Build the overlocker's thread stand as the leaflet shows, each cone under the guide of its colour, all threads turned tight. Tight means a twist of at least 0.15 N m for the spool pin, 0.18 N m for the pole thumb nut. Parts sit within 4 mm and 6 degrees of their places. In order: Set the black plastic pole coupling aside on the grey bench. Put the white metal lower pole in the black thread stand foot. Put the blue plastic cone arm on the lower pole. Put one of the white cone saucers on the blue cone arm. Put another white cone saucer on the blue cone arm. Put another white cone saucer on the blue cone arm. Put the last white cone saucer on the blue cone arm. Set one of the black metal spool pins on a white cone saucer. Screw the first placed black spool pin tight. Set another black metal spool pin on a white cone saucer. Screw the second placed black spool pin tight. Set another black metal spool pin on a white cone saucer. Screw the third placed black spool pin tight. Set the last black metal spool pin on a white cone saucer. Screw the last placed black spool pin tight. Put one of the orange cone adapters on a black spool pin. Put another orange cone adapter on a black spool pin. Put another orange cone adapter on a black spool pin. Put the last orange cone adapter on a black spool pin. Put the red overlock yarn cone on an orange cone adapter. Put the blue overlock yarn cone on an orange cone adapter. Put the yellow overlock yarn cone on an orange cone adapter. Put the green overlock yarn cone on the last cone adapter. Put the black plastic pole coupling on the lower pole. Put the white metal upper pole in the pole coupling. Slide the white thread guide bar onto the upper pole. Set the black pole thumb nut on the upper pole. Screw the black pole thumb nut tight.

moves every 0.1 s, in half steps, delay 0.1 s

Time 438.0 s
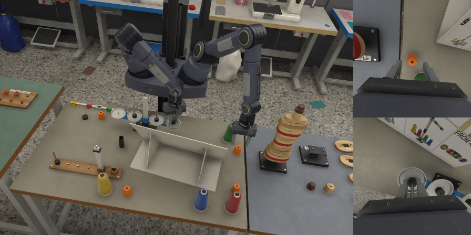C545 R512755502500600500402500479023e461638507 L597760472498599486401500514060e586630509

R499498502500608500500 L499498502
R499498504500612500500
R499500504500610500500
R499500504500610500500
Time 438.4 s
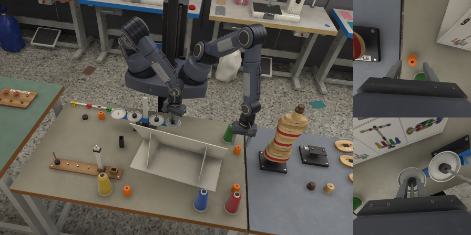C545 R512755502500600500418500558023e467633512 L597760472498599487401500514060e586630509

R499498502500608500500
R499498502500610500500
R499500502500610500500
R499500504500610500500
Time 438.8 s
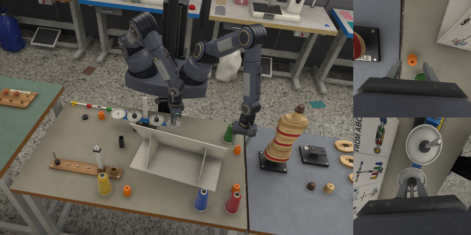C545 R512755502500600500488500599023e475629518 L597760472498599486401500514060e586630509

R499498504500608500500
R499498504500608500500
R497500501500610500500
R497500501500608500500
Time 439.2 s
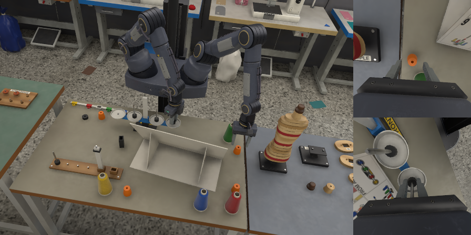C545 R512755502500600500566500575023e483627524 L597760472498599487401500514060e586630509

R499500504500608500500
R499500504500608500500
R499498504500610500500
R499498504500612500500
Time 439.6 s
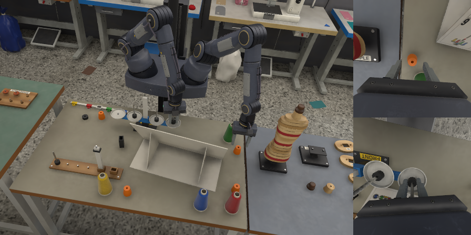C545 R512755502500600500600500503023e491626530 L597760472498599486401500514060e586630509

R499500504500608500500
R499500502500610500500
R499498502500608500500
R499498502500608500500
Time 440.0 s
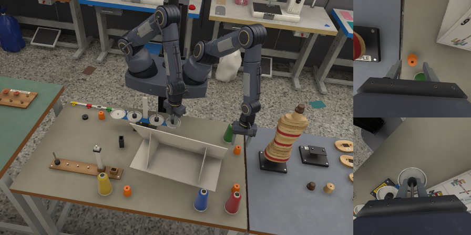C545 R512755502500600500568500427023e499627537 L597760472498599487401500514060e586630509

R499500504500608500500
R499500502500610500500
R499500502500608500500
R499498502500606500500
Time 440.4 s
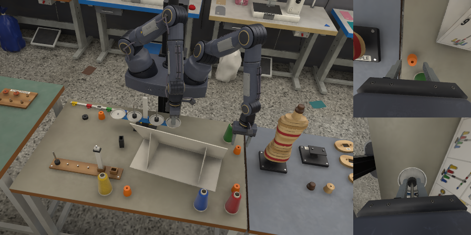C545 R512755502500600500492500400023e507630544 L597760472498599486401500514060e586630509

R499498504498590499500
R499500502498566499513
R499500502500534500500
R499500502500510500500
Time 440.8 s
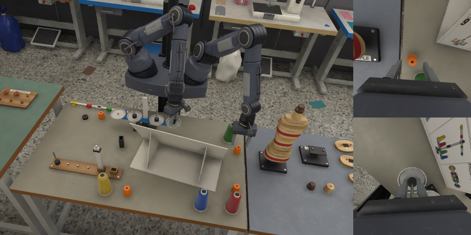C545 R512755502500600500432500427023e513634549 L597760472498599486401500514060e586630509

hold
hold
hold
R497498501500496500500
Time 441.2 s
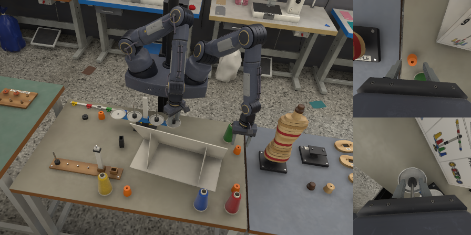C545 R512756502500600500429500430036e513634550 L597760472498599486401500514060e586630509

R497498501500476500500
R499498502500450500500
R499500504500422500500
R497498503500400500500
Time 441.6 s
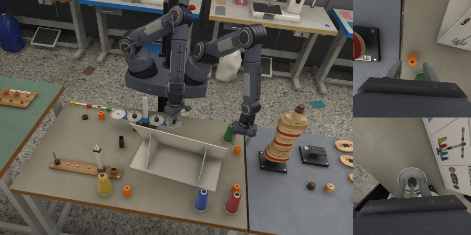C545 R512755502500600500444500417036e512633548 L597760472498599486401500514060e586630509

R497498501500392500500
R499498502500392500500
R499498502500388500500
R499498502501390498500
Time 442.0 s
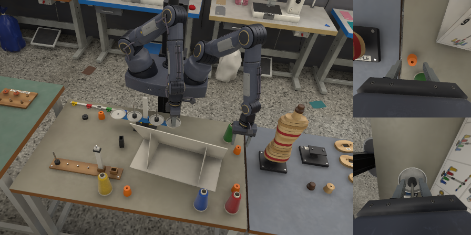C545 R512755502499600500518500402036e504629541 L597760472498599486401500514060e586630509

R499500502501392498500
R497500501500392500500
R497498501500392500500
R499498502500390500500
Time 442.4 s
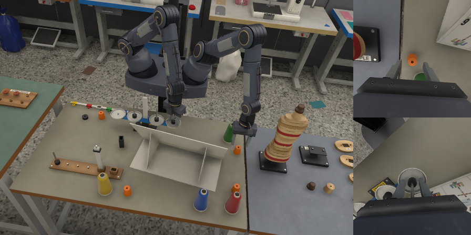C545 R512756502500600500585500448036e496627534 L597760472498599486401500514060e586630509

R499500504500390500500
R499498502500392500500
R497498501500390500500
R497500501500390500500
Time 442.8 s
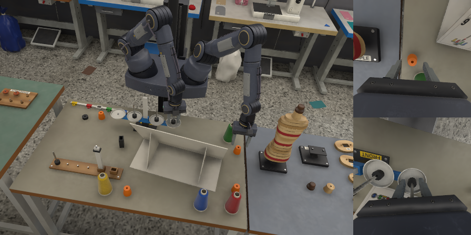C545 R512755502500600500596500528036e488626528 L597760472498599486401500514060e586630509

R499500504500392500500
R499498502500392500500
R497498501500390500500
R497498501500390500500
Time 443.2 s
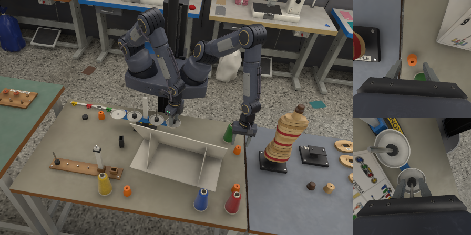C545 R512755502500600500544500590036e480628522 L597760472498599486401500514060e586630509

R499500504500392500500
R499500502500390500500
R499498502500390500500
R499498502500390500500
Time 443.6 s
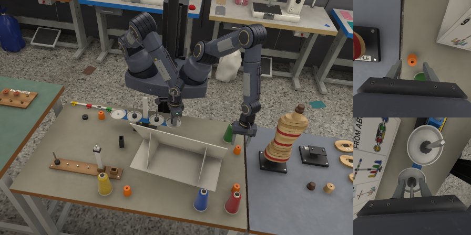C545 R512755502500600500463500593036e472631515 L597760472498599486401500514060e586630509

R499500504500390500500
R497500503501390498500
R497500503501392498500
R499498502500390500500
